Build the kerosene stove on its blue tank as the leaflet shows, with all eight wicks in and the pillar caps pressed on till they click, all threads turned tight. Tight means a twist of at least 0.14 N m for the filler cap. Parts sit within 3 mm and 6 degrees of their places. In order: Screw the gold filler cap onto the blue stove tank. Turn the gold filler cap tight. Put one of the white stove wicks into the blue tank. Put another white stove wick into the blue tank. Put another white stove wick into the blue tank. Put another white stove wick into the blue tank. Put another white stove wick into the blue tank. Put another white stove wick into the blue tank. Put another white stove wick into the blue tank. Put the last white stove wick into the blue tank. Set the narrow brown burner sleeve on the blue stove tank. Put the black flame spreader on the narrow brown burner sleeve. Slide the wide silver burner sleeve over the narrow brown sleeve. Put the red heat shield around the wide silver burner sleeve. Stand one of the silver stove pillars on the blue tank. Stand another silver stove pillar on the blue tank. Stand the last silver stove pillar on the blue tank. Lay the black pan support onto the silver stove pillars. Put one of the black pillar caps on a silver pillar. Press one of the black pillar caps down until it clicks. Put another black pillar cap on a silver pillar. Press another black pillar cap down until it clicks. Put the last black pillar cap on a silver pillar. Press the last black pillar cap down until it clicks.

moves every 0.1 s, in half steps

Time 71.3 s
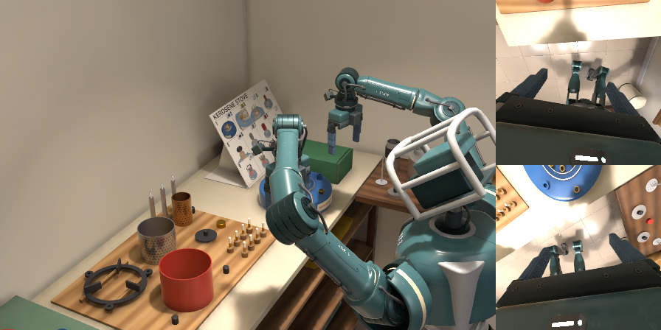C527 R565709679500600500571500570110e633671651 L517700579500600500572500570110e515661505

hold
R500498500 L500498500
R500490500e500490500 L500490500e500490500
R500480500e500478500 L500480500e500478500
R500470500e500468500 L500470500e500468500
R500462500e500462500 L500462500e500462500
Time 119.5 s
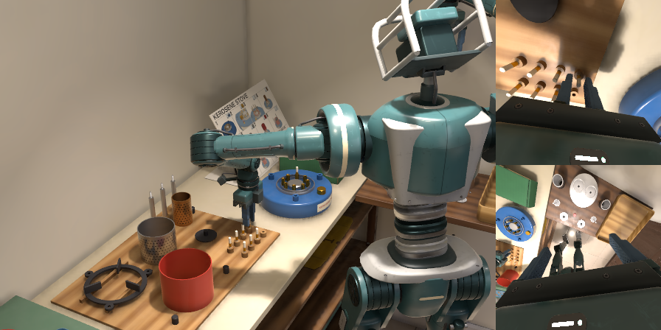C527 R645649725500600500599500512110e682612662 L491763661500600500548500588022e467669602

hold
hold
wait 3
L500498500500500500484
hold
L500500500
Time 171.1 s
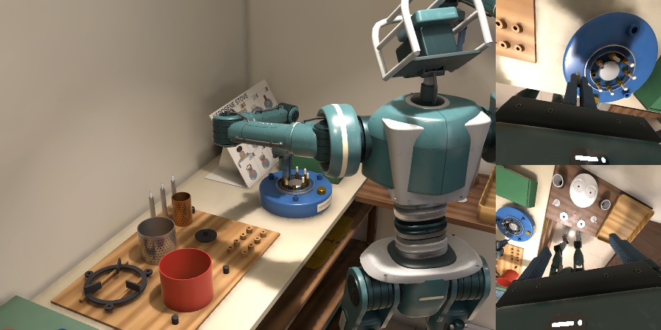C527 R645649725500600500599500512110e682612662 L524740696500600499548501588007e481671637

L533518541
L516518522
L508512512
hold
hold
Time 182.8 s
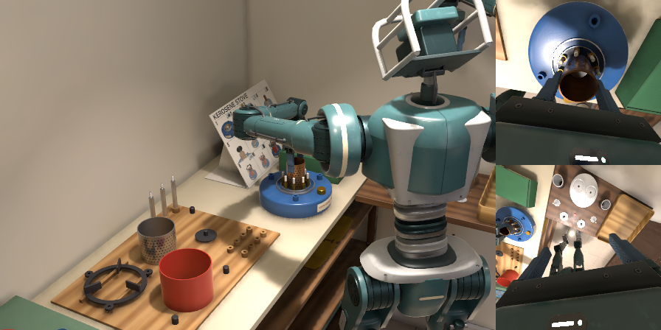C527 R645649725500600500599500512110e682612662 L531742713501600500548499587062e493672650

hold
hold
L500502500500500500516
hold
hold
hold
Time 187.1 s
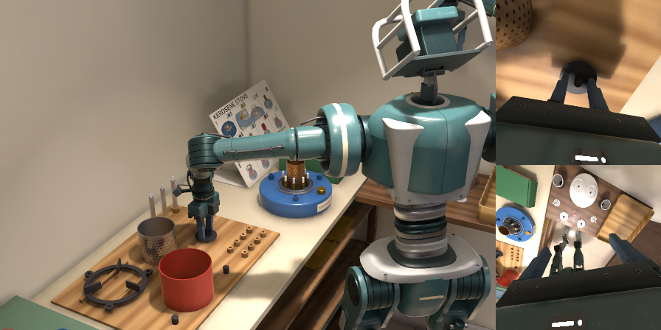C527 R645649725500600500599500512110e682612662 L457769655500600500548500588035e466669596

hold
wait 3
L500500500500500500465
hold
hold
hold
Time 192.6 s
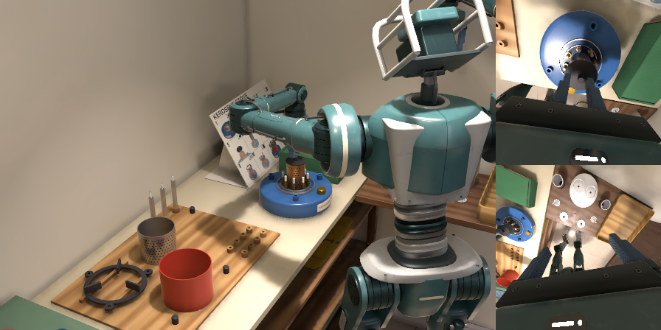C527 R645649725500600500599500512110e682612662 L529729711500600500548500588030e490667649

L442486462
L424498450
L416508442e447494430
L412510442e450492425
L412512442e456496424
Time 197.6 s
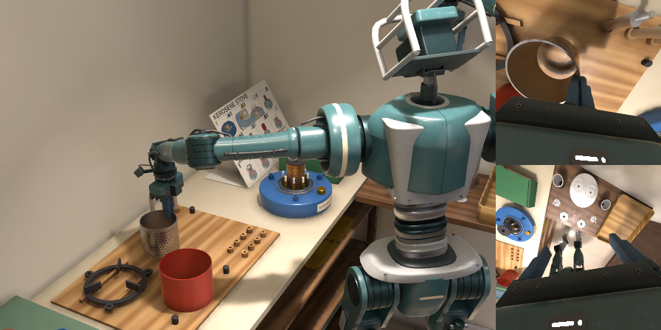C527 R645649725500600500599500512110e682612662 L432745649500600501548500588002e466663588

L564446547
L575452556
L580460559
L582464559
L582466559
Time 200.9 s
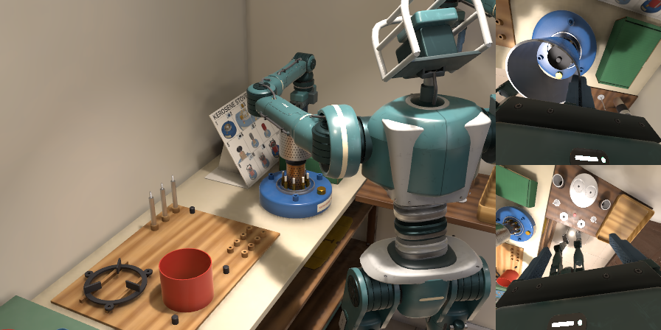C527 R645649725500600500599500512110e682612662 L538709725501600500548500588002e503658659

L498538498
L498560498
L500574500
L500582500500500502500
L500580500
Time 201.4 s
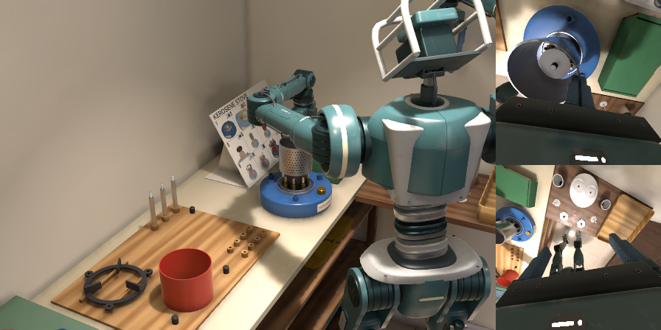C527 R645649725500600500599500512110e682612662 L538723725501600500548500588002e503667658

L500568500e508528502
L500556498e506518501
L500542498
L500530500
L500512500
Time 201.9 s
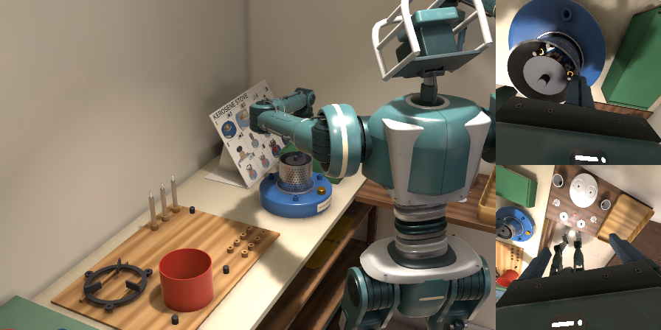C527 R645649725500600500599500512110e682612662 L538739725500600500548500588002e504672659

hold
hold
L500500500
L500502500500500500510
hold
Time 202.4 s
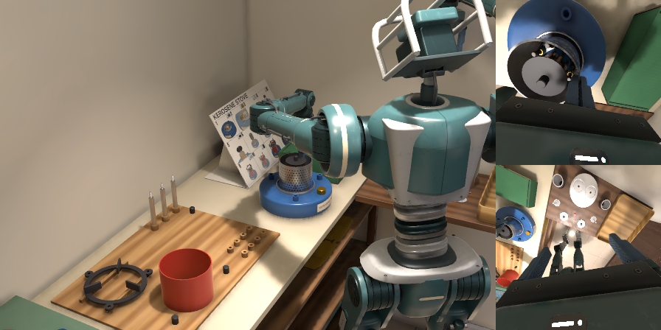C527 R645649725500600500599500512110e682612662 L538740725500600500548500588008e504673659

L500500500
hold
L500496500
L500478500
L498458498
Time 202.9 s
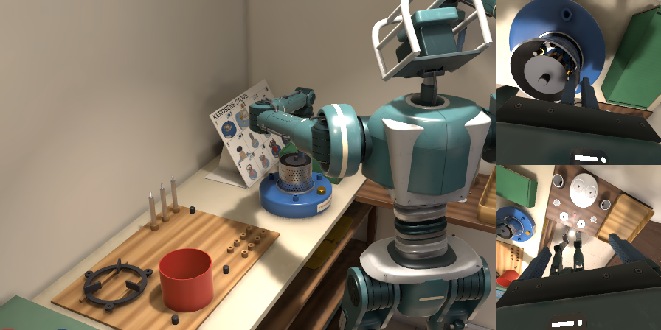C527 R645649725500600500599500512110e682612662 L538738725500600500548500588012e504672658

L491444486
L482440470
L466452444
L452466423
L444482411e423488427
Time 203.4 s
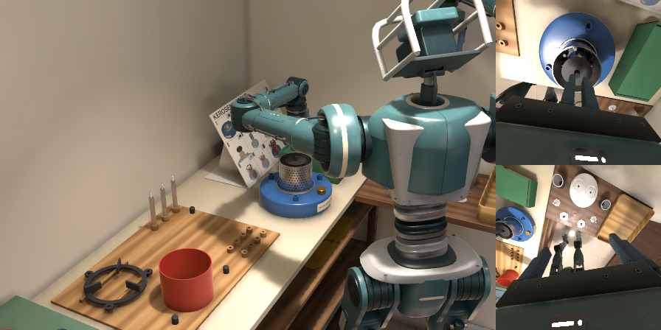C527 R645649725500600500599500512110e682612662 L531725714500600501548499588012e491666650

L443492407e426486420
L442502405
L442506405
L444508405
L444512405
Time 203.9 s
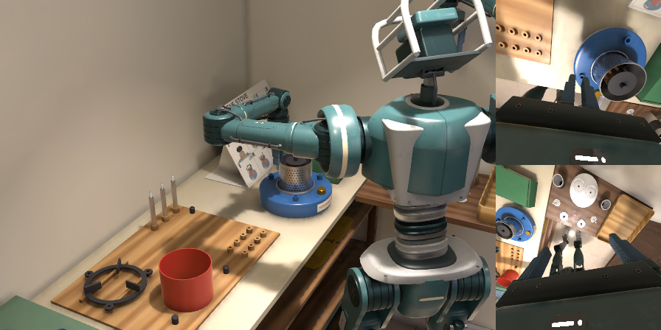C527 R645649725500600500599500512110e682612662 L514725686500600501548499588012e474665626

L443514407
L443514409498500500500
L443514407
L443512407
L444514405498500500500
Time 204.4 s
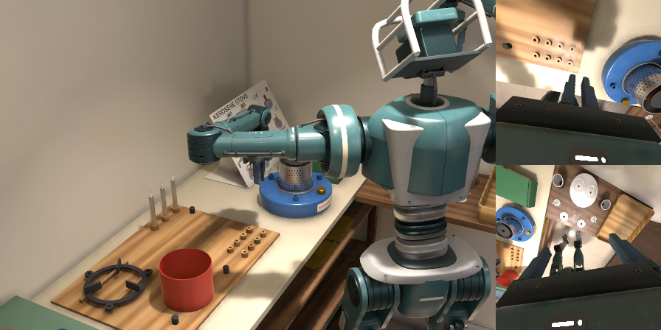C527 R645649725500600500599500512110e682612662 L498728662500600501548499588012e466664598

L443514407
L443514407
L443512407
L444514405
L443514407
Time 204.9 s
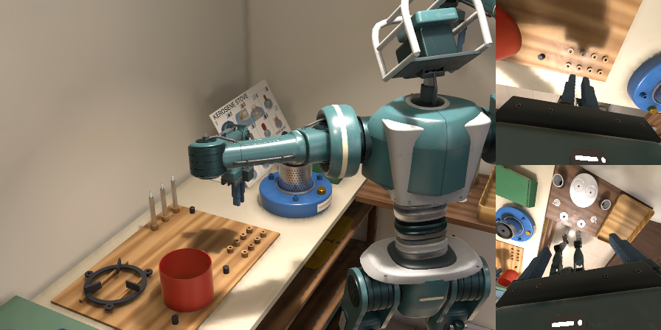C527 R645649725500600500599500512110e682612662 L483732637500600500548500588012e470658568

L443514407e541482408
L445512407498498500500e546488415
L445512407e548486422
L443514407
L443512409500500500500
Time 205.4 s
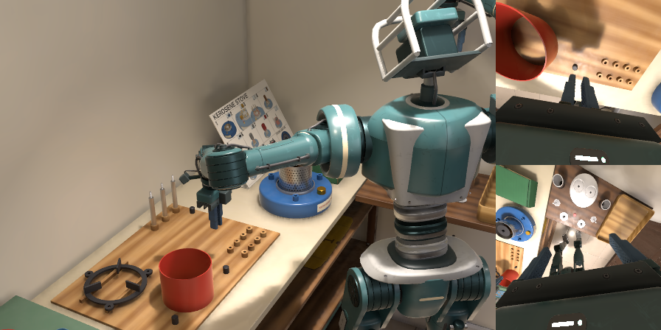C527 R645649725500600500599500512110e682612662 L467735612500600500547500588012e482654546

L445514407
L443512407e541494457
L445514407e538500461
L445514407e533500470
L445514407e527502477
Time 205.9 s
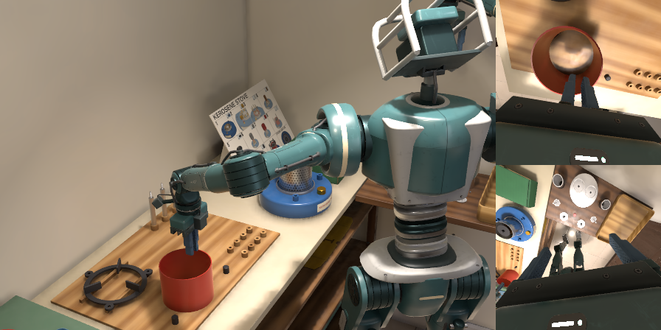C527 R645649725500600500599500512110e682612662 L453739590500600500547500588012e493652535

L446512412e520506484
L449510416e515510487
L462508437
L476506458
L486504479
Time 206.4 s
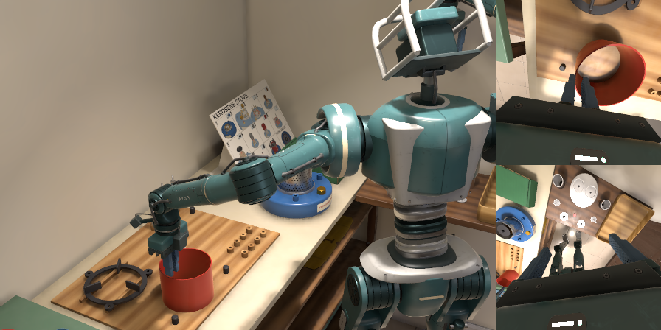C527 R645649725500600500599500512110e682612662 L441741571500600500547500588012e496654531

L494502491
L498500498
hold
L500500500
hold
L500500500500500498500
hold
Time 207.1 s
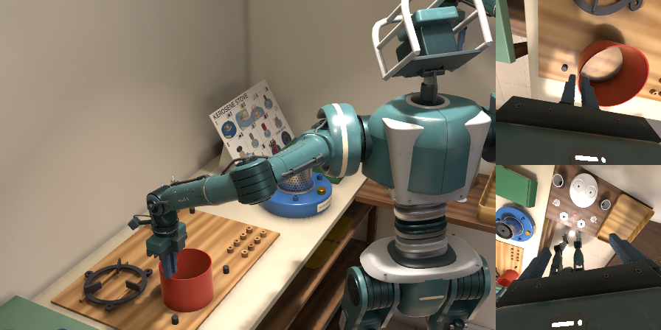C527 R645649725500600500599500512110e682612662 L441741570500600500547500588012e496654531

hold
hold
L496514501500502502510
L493526503
L495528503
L500522502
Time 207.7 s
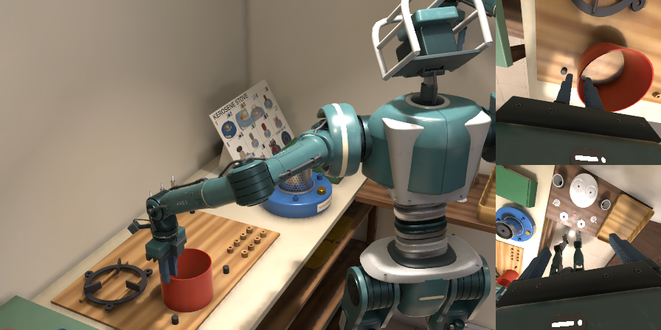C527 R645649725500600500599500512110e682612662 L440746570500600500548500588022e495656532

L500514500
L500508500
hold
hold
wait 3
L500500498500500500478
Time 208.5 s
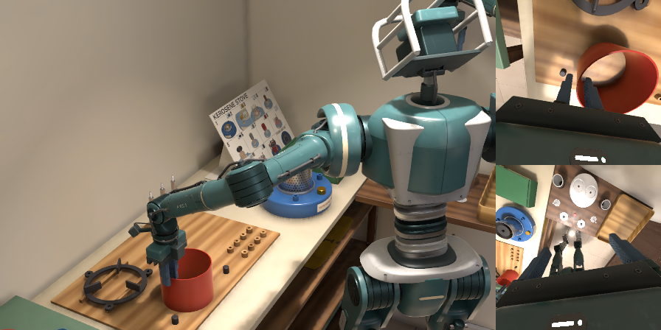C527 R645649725500600500599500512110e682612662 L440748570500600500548500588022e494656533

hold
L500500500
hold
hold
hold
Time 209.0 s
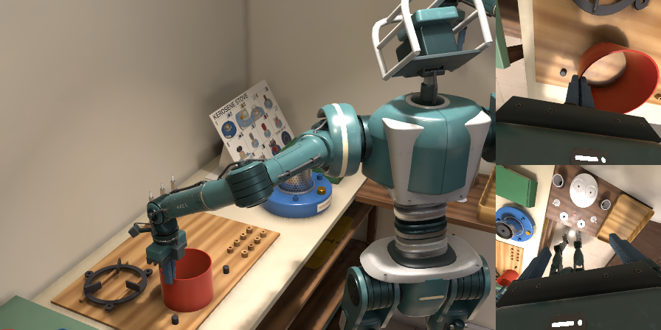C527 R645649725500600500599500512110e682612662 L440748570500600500548500588003e494656533

L502490502
L505472507
L515456525
L533448551
L545448572e502478502
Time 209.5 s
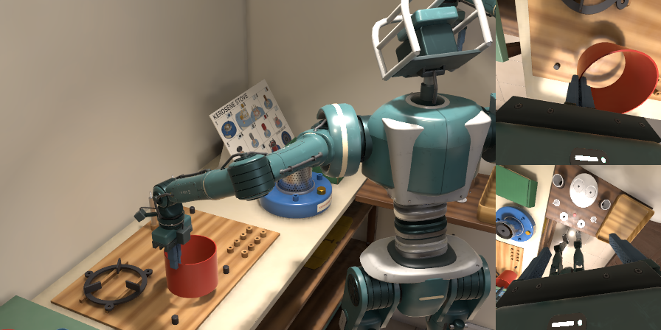C527 R645649725500600500599500512110e682612662 L445738578499600500548501588002e495652532

L553454584e495484507
L556460589e487490512
L557464591
L556468589
L557468591
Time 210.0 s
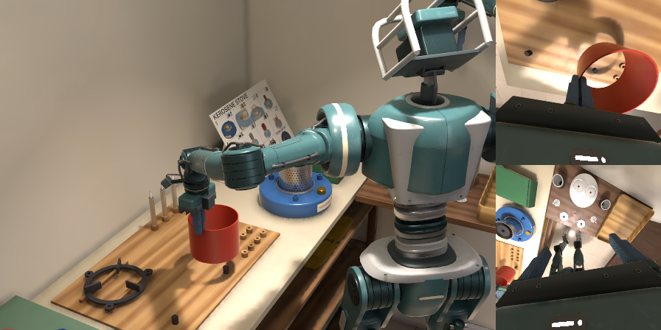C527 R645649725500600500599500512110e682612662 L460728601499600499548501588002e491648536

L555470591
L555470591e456516546
L557470591
L557470591
L557472591
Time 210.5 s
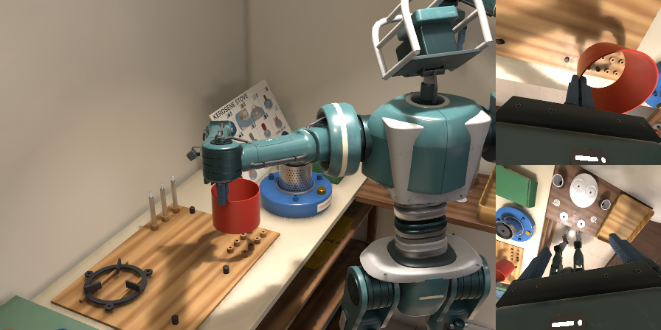C527 R645649725500600500599500512110e682612662 L476721625499600499548501588002e479651550

L559470591
L559470591
L557470591
L557472591
L557472591
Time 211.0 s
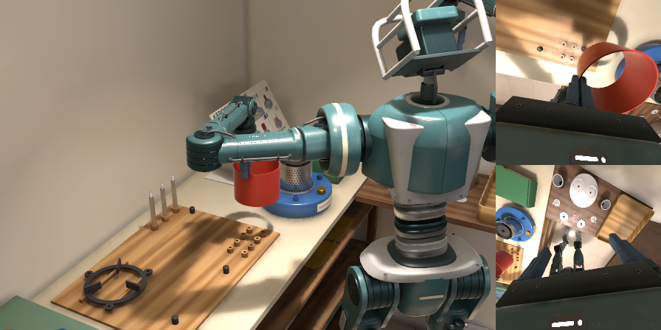C527 R645649725500600500599500512110e682612662 L491713649500600499548501588002e468657575

L557470591
L557470591
L557472591
L559472591
L559474591e524506617
